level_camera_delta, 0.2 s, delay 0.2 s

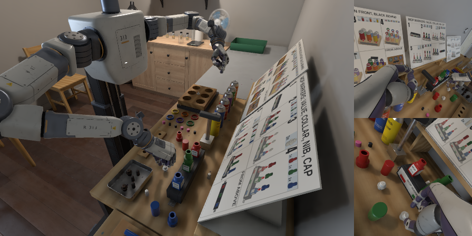R -48 552 451, 0 100 0, 100 0 5, 14, tips 15 27 125, 15 68 126, 6 43 74, -10 40 66, -22 39 59. L 159 317 805, -56 64 -52, -68 0 74, 0, tips 33 -78 95, 28 -110 121, 5 -40 64, -9 -38 59, -22 -37 55. Base. Camera 601, 0 60 80, 100 1 0

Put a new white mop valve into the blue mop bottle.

R499519499500500500499t500500500i500499500m500500500l501500499 L500500500t500500500i500500500m500500500r500500499l500500500 B500500500
